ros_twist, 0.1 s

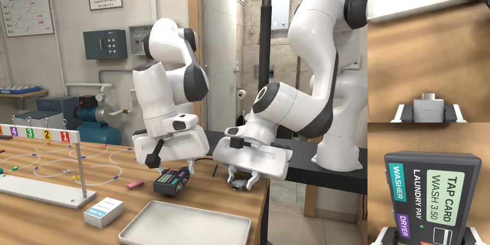R 720 -16 42, -3 24 -97, 12 -96 -24, 62. L 660 136 15, 70 -14 -70, -19 -98 0, 30. Camera 1284 329 348, -84 -47 -26, -48 88 -4

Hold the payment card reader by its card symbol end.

right_twist: {linear: {x: 0.018, y: -0.022, z: 0.050}, angular: {x: 0.00, y: -0.02, z: 1.05}}
right_gripper: {position: 0.053}
left_twist: {linear: {x: -0.001, y: -0.018, z: 0.040}, angular: {x: 0.03, y: 0.01, z: -0.05}}
left_gripper: {position: 0.000}
